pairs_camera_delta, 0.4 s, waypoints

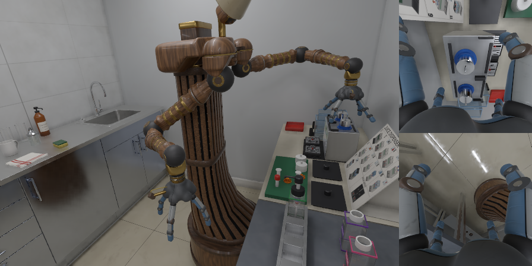R -68 346 906, 9 93 36, 36 -36 86, 195, tips 0 -110 179, 109 0 179, 0 109 179, -109 0 179. L 843 -95 1257, 10 93 36, -94 21 -27, 194, tips 0 106 179, 146 0 157, 0 -108 179, -146 0 157. Base. Camera 695, -9 -93 -36

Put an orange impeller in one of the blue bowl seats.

R: position x=+0 y=+0 z=+0 thumb thumb_x=+0 thumb_y=+0 thumb_z=+0 index index_x=+0 index_y=+0 index_z=+0 middle middle_x=+0 middle_y=+0 middle_z=+0 ring ring_x=+0 ring_y=+0 ring_z=+0 | L: position x=-42 y=+12 z=-23 rotation rx=+1.1 ry=+11.4 rz=+4.4 grip=-31 thumb thumb_x=+0 thumb_y=-13 thumb_z=+0 index index_x=+0 index_y=+0 index_z=+0 middle middle_x=+0 middle_y=+19 middle_z=+0 ring ring_x=+0 ring_y=+0 ring_z=+0 | base forward=+0 left=+0 turn_left=+0.0
